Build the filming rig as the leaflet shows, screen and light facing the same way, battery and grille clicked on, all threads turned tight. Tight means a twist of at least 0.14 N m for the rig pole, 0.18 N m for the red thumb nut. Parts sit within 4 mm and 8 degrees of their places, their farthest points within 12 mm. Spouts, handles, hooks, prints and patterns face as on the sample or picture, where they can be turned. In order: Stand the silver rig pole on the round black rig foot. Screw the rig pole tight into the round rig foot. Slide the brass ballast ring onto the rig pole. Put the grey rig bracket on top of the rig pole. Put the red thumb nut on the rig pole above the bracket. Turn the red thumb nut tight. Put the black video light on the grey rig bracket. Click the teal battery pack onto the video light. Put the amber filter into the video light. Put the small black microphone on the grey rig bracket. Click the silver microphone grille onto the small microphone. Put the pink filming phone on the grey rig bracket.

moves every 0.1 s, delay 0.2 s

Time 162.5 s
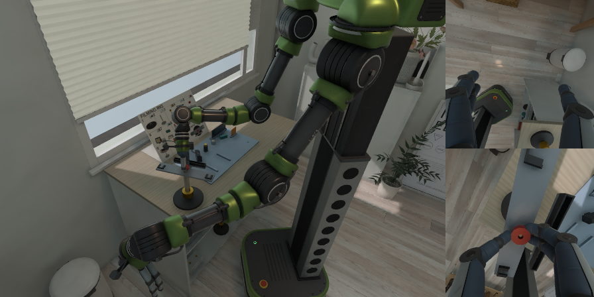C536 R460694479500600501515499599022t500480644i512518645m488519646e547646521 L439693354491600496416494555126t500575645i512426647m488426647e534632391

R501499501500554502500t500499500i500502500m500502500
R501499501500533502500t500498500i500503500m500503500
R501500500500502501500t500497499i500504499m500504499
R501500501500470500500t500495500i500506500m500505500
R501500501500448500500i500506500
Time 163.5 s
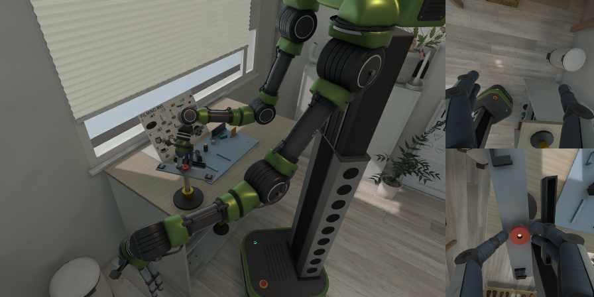C536 R460695479500600502522498598037t500472645i512527646m488527646e547646521 L439693354491599496416494555126t500575645i512426647m488426647e534632391

R501499501499458500500t500505500i500496500m500496500
R501498500500501500500t500501500i500499500m500499500
R501499501500540500500t500509497i500494498m500493498
R501499501500560500500t500502500i500498500m500497500
R501500502500566500500t500509498i500494499m500494499
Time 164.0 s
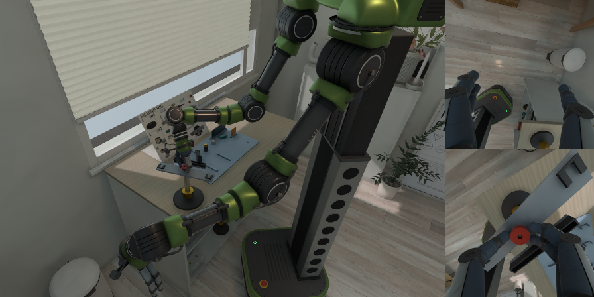C536 R460694479499600500452499587029t500477646i512523646m488523646e536642518 L439693354491600496416494555126t500575645i512426647m488426647e534632391

R500499502500567500500t500518493i500489496m500489496
R500500501500566501500t500509497i500494498m500495498
R500500502500565501500t500499500i500501500m500502500
R500499502500553502500t500497500i500503500m500503500
R500499502500533501500t500496500i500504500m500504500
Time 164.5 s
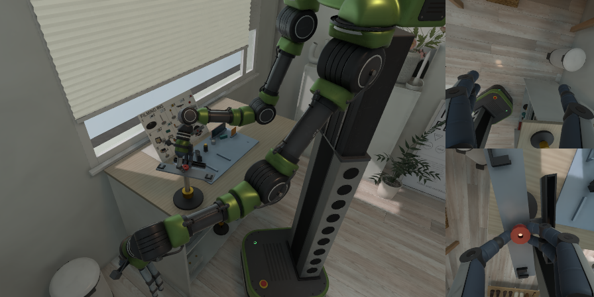C536 R460695479501600501544499590023t500480645i512520645m488519645e550647521 L439693354491599496416494554126t500575645i512426647m488426647e534632390

R501499501500502501500t500496500i500505500m500505500
R501500501500470500500i500503500
R502500500500448500500t500497501i500503501m500503501
R501499500499437500500m500503501
R501498500499434500500t500498500i500502501
